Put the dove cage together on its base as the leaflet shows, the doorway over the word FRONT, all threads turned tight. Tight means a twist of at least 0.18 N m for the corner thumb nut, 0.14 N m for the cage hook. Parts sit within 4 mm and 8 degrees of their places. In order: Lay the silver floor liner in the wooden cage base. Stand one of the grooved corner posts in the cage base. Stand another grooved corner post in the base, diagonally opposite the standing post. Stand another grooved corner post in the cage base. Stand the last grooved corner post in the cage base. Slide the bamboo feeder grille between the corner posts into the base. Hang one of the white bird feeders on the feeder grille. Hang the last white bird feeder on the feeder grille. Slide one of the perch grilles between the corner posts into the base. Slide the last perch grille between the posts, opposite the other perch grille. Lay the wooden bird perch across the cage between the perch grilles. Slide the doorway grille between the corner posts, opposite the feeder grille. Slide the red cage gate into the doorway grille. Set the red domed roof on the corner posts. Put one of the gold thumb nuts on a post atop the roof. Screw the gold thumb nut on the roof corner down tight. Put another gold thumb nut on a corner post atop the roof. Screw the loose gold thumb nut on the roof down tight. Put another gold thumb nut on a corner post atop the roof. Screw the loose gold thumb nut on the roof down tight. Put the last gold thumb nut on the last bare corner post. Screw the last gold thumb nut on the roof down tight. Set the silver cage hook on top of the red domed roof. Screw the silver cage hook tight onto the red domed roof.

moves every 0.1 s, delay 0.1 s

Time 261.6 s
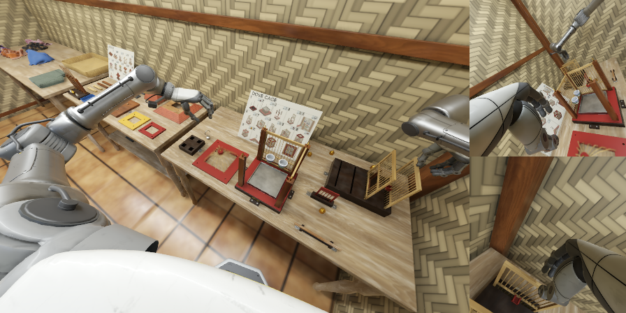C550 R680619332500600500584500445024t515531634i525570636m507571635r489572632e645557257 L466603385534594505407535488044t514480634i525419636m506419635r489418631e375575311

R502518499
R501518499e496508508
R500514499
R499510499
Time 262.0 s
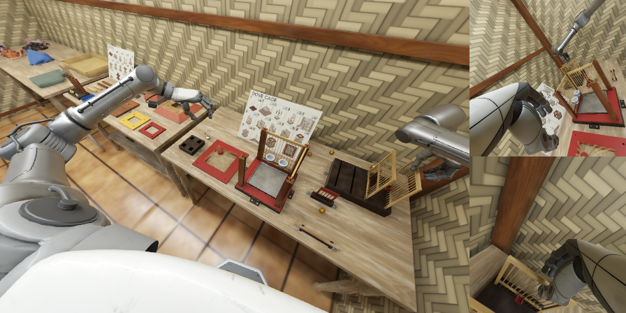C550 R681627332500600500584500446024t515531634i525570636m507571635r489572632e644560258 L466603385534594505407535488044t514480634i525419636m506419635r489418631e375575311

hold
R499501498
hold
hold
